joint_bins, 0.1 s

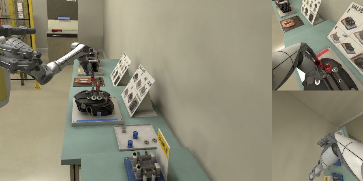R joints 75 70 -19 135 -120 90 -12, 529 -140 673, 67 74 -5, 66 -63 -40, 104, tips 9 -10 133, 25 112 135, 7 113 135, -11 113 131. L joints -29 48 78 74 47 -91 54, 25 914 218, 53 -23 -81, 32 -84 45, 12, tips 16 -31 122, 18 -70 123, 7 -48 69, -11 -46 61. Torso joints 831. Base. Camera 989 -608 790, -36 87 -35, 92 40 5

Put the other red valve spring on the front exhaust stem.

128 128 128 128 128 128 128 255 128 128 128 128 128 128 128 128 128 128 128 128 128 128 128 128 128 128 128 0 128 128 128 128 128 128 128 128 128 128 128 128 128 128 128 128
